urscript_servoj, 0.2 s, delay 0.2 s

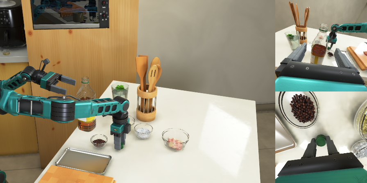R joints -47 102 28 79 -78 73 -107, 392 -570 919, 0 0 -100, 98 19 0, 35. L joints 51 -6 -60 103 -150 47 18, 394 -261 1113, 34 -93 -17, -94 -34 0, 94. Torso joints 206. Camera -664 -1375 1877, 73 50 -46, 58 -82 3
servoj([-0.8179, 1.7718, 0.4949, 1.3730, -1.3631, 1.2776, -1.8700]) # right
rq_move(160) # right
servoj([0.8932, -0.0976, -1.0557, 1.8033, -2.6131, 0.8234, 0.3159]) # left
rq_move(0) # left
set_torso([0.206])

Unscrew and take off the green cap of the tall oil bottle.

servoj([-0.8218, 1.7682, 0.4898, 1.3795, -1.3703, 1.2615, -1.8653]) # right
rq_move(103) # right
servoj([0.8941, -0.0985, -1.0559, 1.8013, -2.6122, 0.8226, 0.3153]) # left
